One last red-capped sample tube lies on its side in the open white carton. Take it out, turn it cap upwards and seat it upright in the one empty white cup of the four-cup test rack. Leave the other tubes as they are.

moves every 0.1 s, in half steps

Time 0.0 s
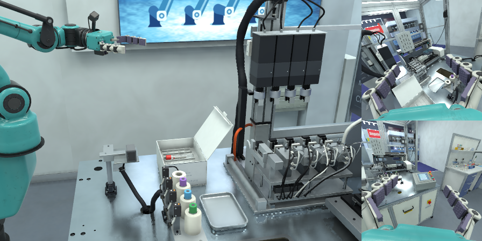C522 R329572409594507467466517407116e274499500 L465547533591507459458502409116e330509498

R498498502 L498498502
L505508505502502500500
L512522512506504499500
R500496502 L523536521514510498500
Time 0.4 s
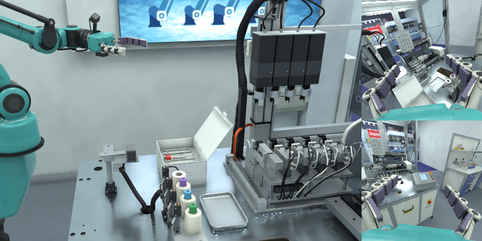C522 R329573409594507467466517407116e274499500 L466549534590507458457504410116e332507499

L528546524524518498500
L530550524532524497500
L526548523538528496500
L523546519540530496500
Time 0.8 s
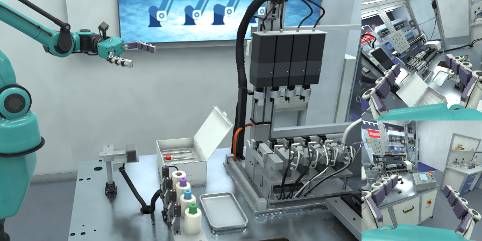C522 R330572409594507467467517407116e274499500 L471557537584514448446521419116e346501510

L519542517540530498500
L519542517540530498500
L517542518540530498500
L517544518540530498500
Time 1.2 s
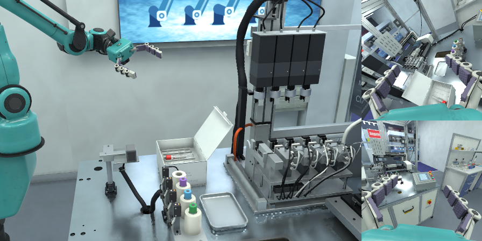C522 R330572409594507467467517407116e274499500 L475565540575525439434540436116e358499520

L516544516540530496500
L516544516540530496500
L514544514540530496500
L514544514540530498500
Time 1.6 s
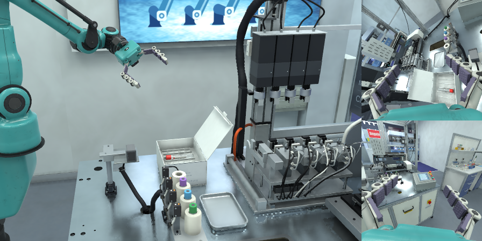C522 R330572409594507467467517407116e274499500 L478573542564538434426554459116e366499527

L512544514542530498500
L512546514542530496500
L510546513540530496500
L510546513540530496500
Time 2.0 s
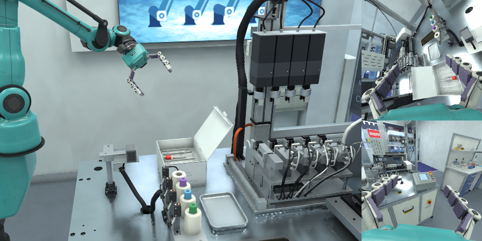C522 R330572409594507467467517407116e274499500 L480581544554553434423562486116e372499531

L510546513540530496500
L508546511540530496500
L508548511540530496500
L506548511542530496500
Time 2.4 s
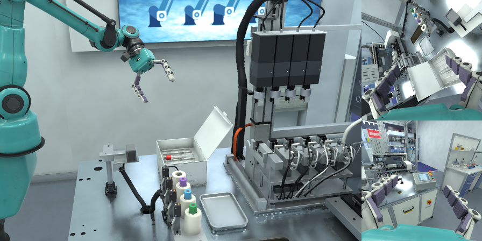C522 R330572409594507467466517407116e274499500 L482588546545564438424564511116e377500533

L505548509542530496500
L505546509542530496500
L505546509540530496500
L503548510540528496500
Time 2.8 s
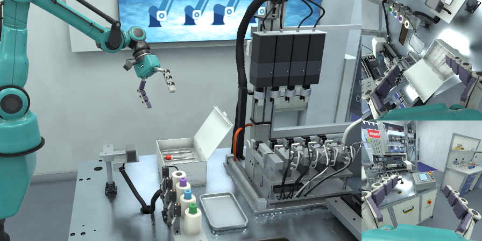C522 R330572409594507467466517407116e274499500 L483598547536578449431559542116e380501534

L503548510540528496485
L503548510542530496500
L503546510542530496470
L503546508542530496500
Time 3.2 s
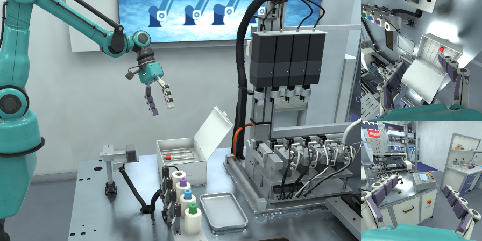C522 R330572409594507467466517407116e274499500 L484607549530588463442548566085e383501534

L501546508540528496480
L501546506540530496500
L501548508540530496482
L501548506540530496500
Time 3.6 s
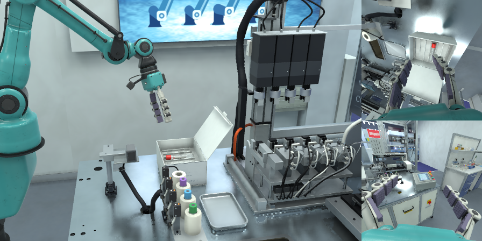C522 R330572409594507467466517407116e274499500 L485615549527594479456532584057e385502532

L501546506540530494482
L501548506540530494500
L499550506542530494481
L501560506538526496500
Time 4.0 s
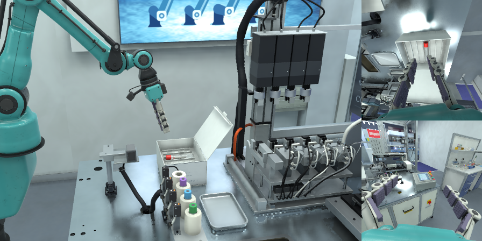C522 R330572409594507467466517407116e274499500 L485623550528596494470515594030e389503531

L499572504532522497500
L501572504522516499500
L499562504
L498542502
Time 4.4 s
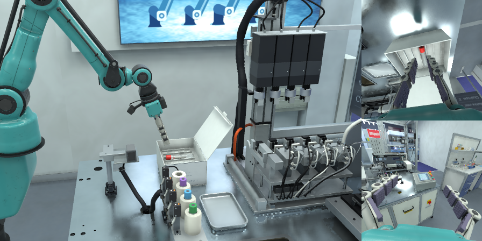C522 R330572409594507467466517407116e274499500 L486636551529595506481500598026e397506532

L496522503
L496508501
L496502501500500500500
hold
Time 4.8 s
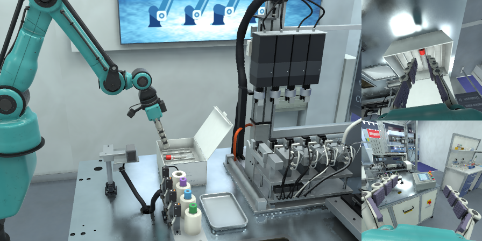C522 R330572409594507467466517407116e274499500 L486639551529595506481500598026e400508532

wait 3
L498496502
L498494502
L496492503
hold
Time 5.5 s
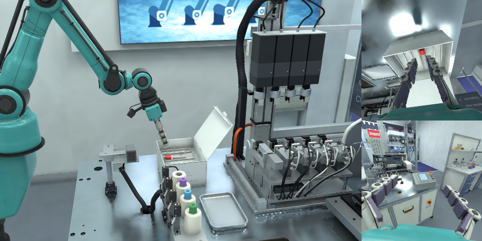C522 R330572409594507467466517407116e274499500 L486638551529595506481500598026e400508532

hold
hold
hold
L503508506
L505522507
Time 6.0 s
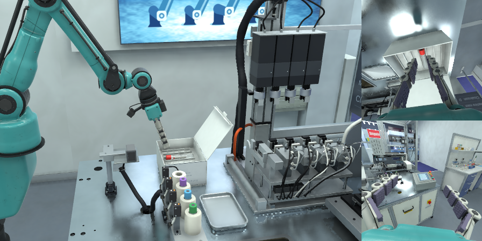C522 R330572409594507467466517407116e274499500 L485638551529595506481500598027e400508532

L509540509500502498500
L509552507
L505550505
L501544504
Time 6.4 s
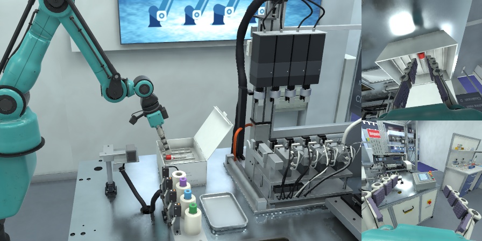C522 R330572409594507467466517407116e274499500 L487645552530595506482500598026e408512534

L498532502
L496522503
L496514501
hold
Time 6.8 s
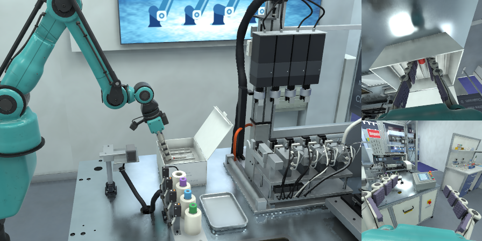C522 R330572409594507467466517407116e274499500 L487652552530595506482500598026e412515536

L498502500
hold
L498500502500500500490
L498498502500500500490
L498498502500500500490
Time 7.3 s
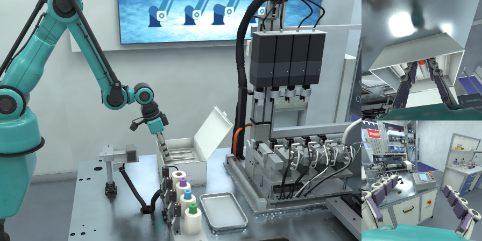C522 R330572409594507467466517407116e274499500 L487652552530595506482500598026e413515536

hold
L498498502500500500491
L498498502500500500491
L498498502500500500491
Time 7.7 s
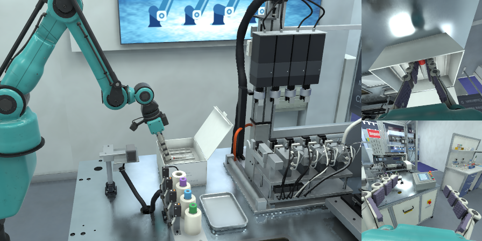C522 R330572409594507467466517407116e274499500 L487652552530595505482500598018e413516536

hold
hold
L498498502
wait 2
L498488502
L498474500
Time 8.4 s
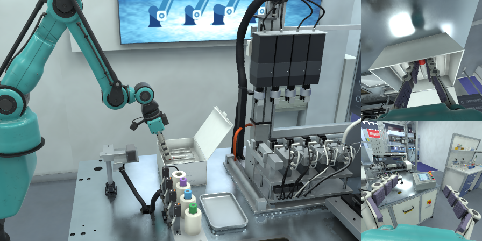C522 R330572409594507467466517407116e274499500 L487652552530595506482500598018e412515536

L498444498496498503500
L497416496493494505500
L497404492484486513500
L499404490477480520500
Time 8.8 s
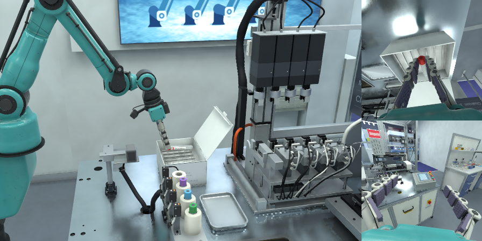C522 R330572409594507467466517407116e274499500 L487639551525597502477504597018e404510534

L500412486469476525500
L501420482468474527500
L500428476466472529500
L502430471466472529500
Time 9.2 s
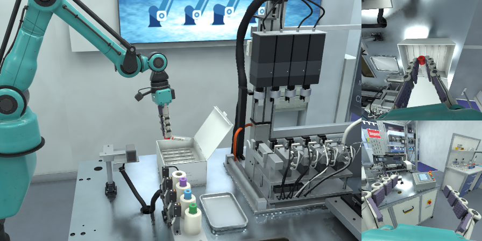C522 R330572409594507467466517407116e274499500 L487626548510599487461516591018e399507534

L503434465466472529500
L504436461466472529500
L504440457466474529500
L505442453466474529500
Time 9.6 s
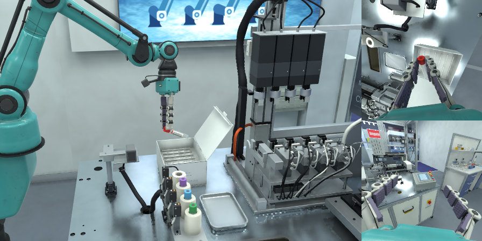C522 R330572409594507467466517407116e274499500 L488616541497595469444524580018e401508535

L507446448466472529500
L508450446466472529500
L510456442466472529500
L509458440466474529500
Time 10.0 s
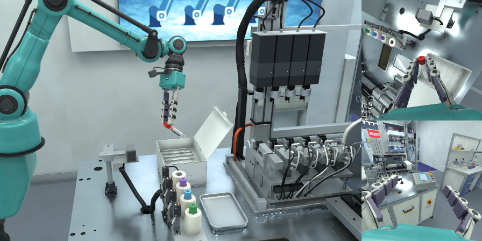C522 R330572409594507467466517407116e274499500 L490609532488586451428527565018e405511536

L509462438466474529500
L509466436466474529500
L510470434466472529500
L510472434466472529500
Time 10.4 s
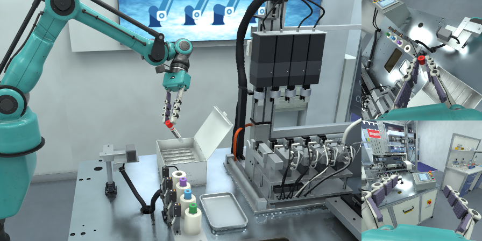C522 R330572409594507467466517407116e274499500 L492604521483573434415524548018e410514537

L512476433466472529500
L512480431466472529500
L512482431466472529500
L512486431466474527500
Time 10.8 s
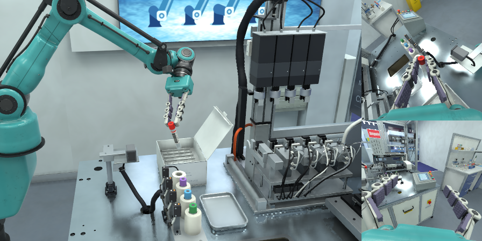C522 R330572409594507467466517407116e274499500 L494601509484557419406516529018e414517537

L512488430466474527500
L514494427466474527500
L514500419470474527500
L516508415475478522500
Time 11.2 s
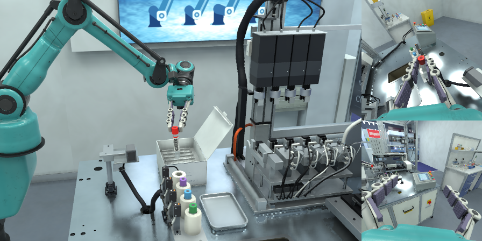C522 R330572409594507467466517407116e274499500 L497600496489539408401504513018e419521537

L513514423484486514500
L510516442491492507500
L505512467
L502506484
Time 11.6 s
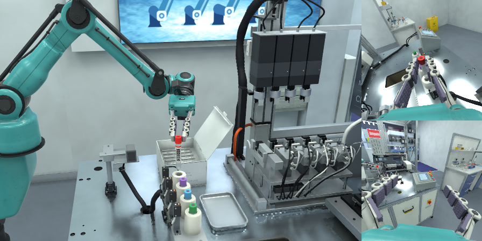C522 R330572409594507467466517407116e274499500 L499603487492533406400500509018e422523534

hold
hold
hold
hold
hold
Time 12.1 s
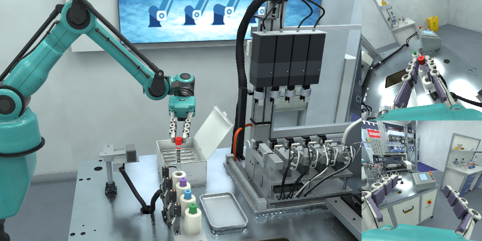C522 R330572409594507467466517407116e274499500 L499604486492533406400500509018e423523533

L498504502
L498512502
L498520502500498502500
L498524502
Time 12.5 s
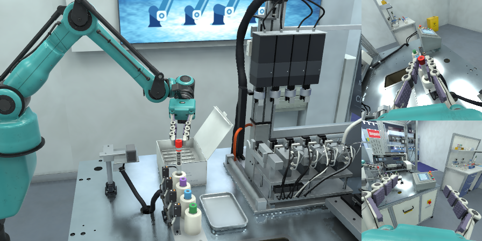C522 R330572409594507467466517407116e274499500 L499606486492533406400500508018e424525533

L498528502
L498534502500500500500
L498546502
L496556503
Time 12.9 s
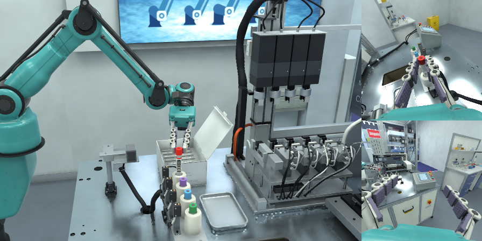C522 R330572409594507467466517407116e274499500 L499612486492533406400499508018e427528534

L496564503
L498564502
L498558502
L498550502
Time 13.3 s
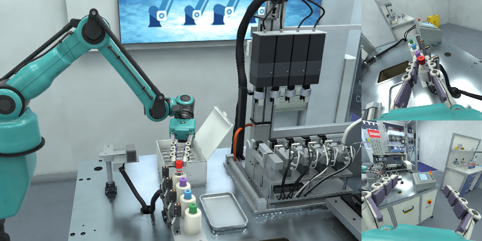C522 R330572409594507467466517407116e274499500 L499624486492533406400499508018e432535535

L496534501
L498520500
L496508501
hold
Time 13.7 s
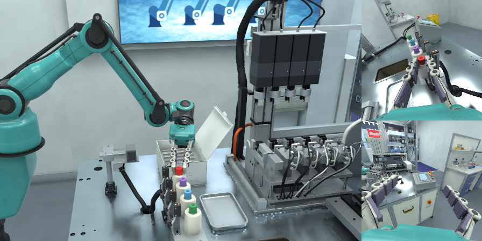C522 R330572409594507467466517407116e274499500 L499628486492533406400499508018e435538535

L498498502
hold
hold
hold
L498498502500500500510
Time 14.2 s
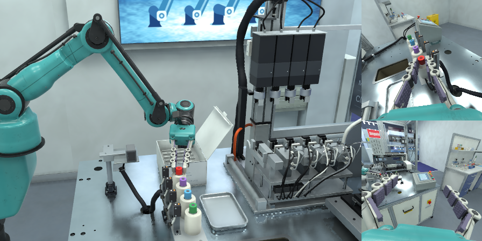C522 R330572409594507467466517407116e274499500 L499628486492533406400499508018e435538535

L498498502500500500508
hold
hold
L496494501
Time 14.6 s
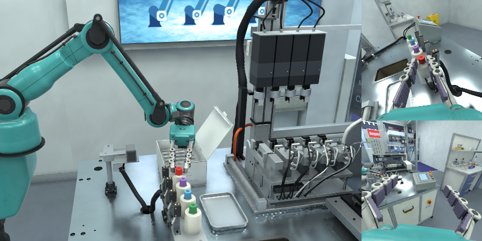C522 R330572409594507467466517407116e274499500 L499628486492533406400499508026e435539535

L496486501
L496476503
L495450507
L490424514500500498532
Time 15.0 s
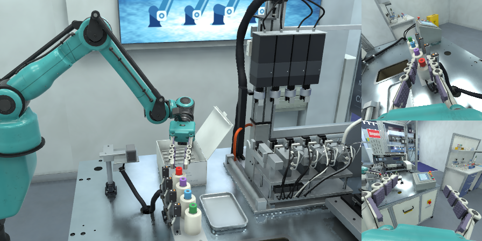C522 R330572409594507467466517407116e274499500 L499624487492533406400499508026e433536535

L480404527
L467398539500500500540
L461408550500500500532
L460426554498500500513
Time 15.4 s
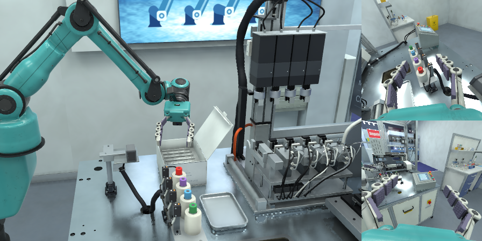C522 R330572409594507467466517407116e274499500 L495610492492534406400499508076e424525536

L465448548
L473466536
hold
L491490509
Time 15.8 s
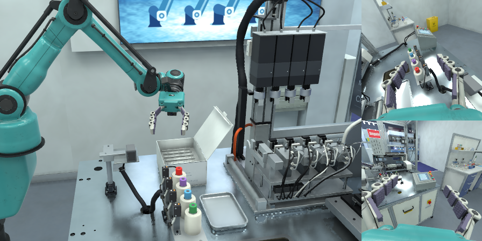C522 R330572409594507467466517407116e274499500 L491603498493533406400500508080e419521538

hold
hold
hold
hold
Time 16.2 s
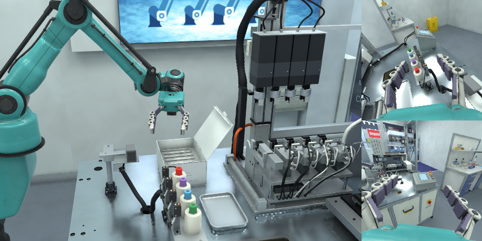C522 R330572409594507467466517407116e274499500 L491603499492533406400499508080e419521539

hold
hold
hold
hold
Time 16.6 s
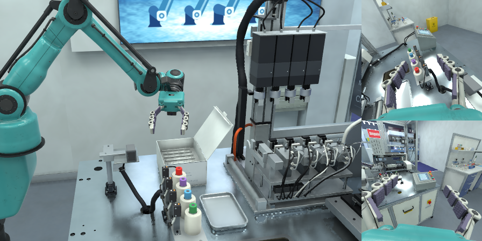C522 R330572409594507467466517407116e274499500 L491603499492533406400499508080e419521539

done
